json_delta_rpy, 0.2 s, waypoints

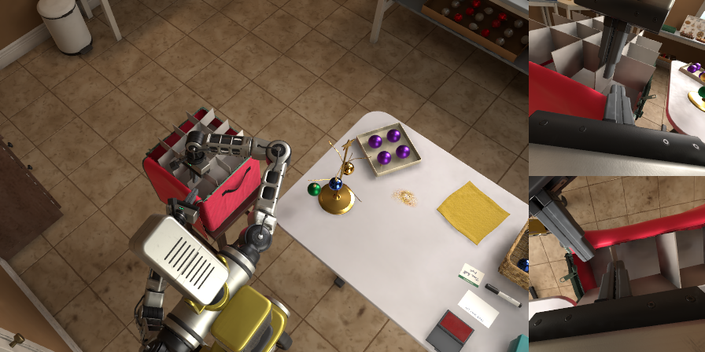R 423 -328 972, 4 22 -98, 100 -8 2, 1. L 388 -288 965, 26 -93 -26, -96 -26 -2, 0. Base. Camera -355 211 2569, 31 -38 -87, -81 -59 -3

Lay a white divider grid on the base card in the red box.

{"right": {"position": {"x": 0.9, "y": -0.5, "z": 0.0}, "rotation": {"roll": 0.0, "pitch": 0.0, "yaw": 0.4}, "grip": 0.00}, "left": {"position": {"x": 0.5, "y": -1.7, "z": -21.3}, "rotation": {"roll": 2.6, "pitch": 1.9, "yaw": -0.1}}}
